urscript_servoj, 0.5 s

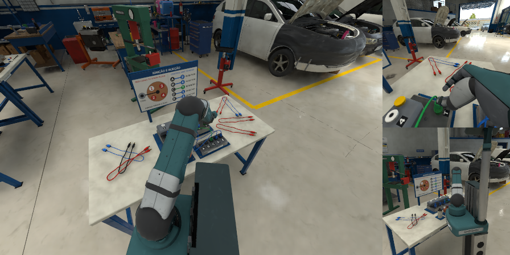R joints 106 50 89 -12 57, -107 -709 955, 36 -56 -74, -85 -53 -2, 9, tips 16 30 125, 16 64 125, 7 43 71. Torso joints 673. Base. Head -85 45. Camera -53 92 1628, 6 -71 -71, -100 -9 0
servoj([1.8518, 0.8747, 1.5511, -0.2030, 0.9950])
rq_move(232)
set_thumb([0.016, 0.030, 0.125])
set_index([0.016, 0.064, 0.125])
set_middle([0.007, 0.043, 0.071])
set_torso([0.673])
set_base([0.000, 0.000, 0.0000])
set_head([-1.4828, 0.7828])

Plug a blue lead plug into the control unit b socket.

servoj([1.8537, 0.8521, 1.5622, -0.1891, 0.9944])
rq_move(231)
set_index([0.015, 0.064, 0.125])
set_middle([0.006, 0.043, 0.074])
set_base([0.000, 0.000, -0.0002])
set_head([-1.4849, 0.7827])
